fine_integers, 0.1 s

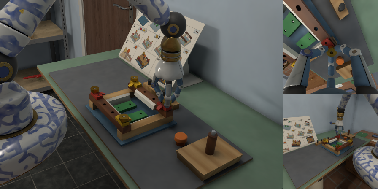R 529 -104 103, 2 2 -100, 41 -91 -1, 22, tips 0 -16 146, 16 11 146, -18 12 147. Base. Camera 1 -744 609, 48 71 -51, 84 -54 3
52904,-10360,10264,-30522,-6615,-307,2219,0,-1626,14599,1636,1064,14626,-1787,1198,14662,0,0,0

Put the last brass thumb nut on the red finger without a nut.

53047,-10538,10240,-31211,1103,-263,711,0,-126,13844,-423,417,13606,379,-68,13455,-5,-12,-3
